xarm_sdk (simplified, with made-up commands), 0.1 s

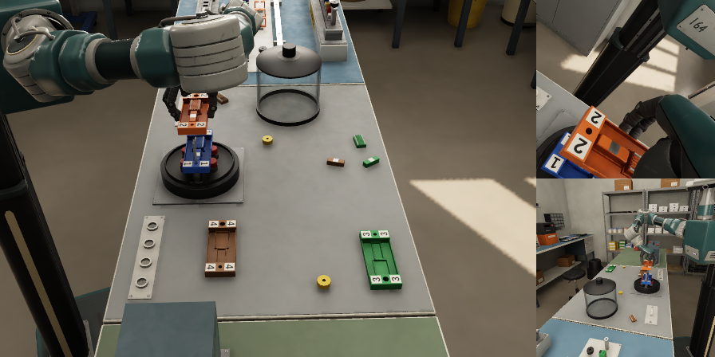R 322 -112 180, 0 -1 -100, -94 35 0, 53, tips 15 14 124, 24 81 125, 6 81 125, -10 43 56, -22 42 51. Base. Camera 106 -1089 832, 28 71 -65, 93 -37 0
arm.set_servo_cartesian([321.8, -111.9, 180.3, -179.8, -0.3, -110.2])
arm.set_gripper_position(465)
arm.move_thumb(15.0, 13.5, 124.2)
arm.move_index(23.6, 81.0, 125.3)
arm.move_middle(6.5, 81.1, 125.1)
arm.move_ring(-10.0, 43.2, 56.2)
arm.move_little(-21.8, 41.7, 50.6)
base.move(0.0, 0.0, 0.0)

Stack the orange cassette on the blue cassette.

arm.set_servo_cartesian([321.8, -111.8, 178.8, -180.0, 0.3, -110.2])
arm.set_gripper_position(334)
arm.move_thumb(16.2, 35.2, 120.3)
arm.move_index(22.6, 69.6, 124.2)
arm.move_middle(6.2, 69.7, 122.9)
arm.move_ring(-10.2, 43.4, 56.2)
arm.move_little(-21.0, 40.9, 51.1)
base.move(-0.1, 0.1, 0.0)
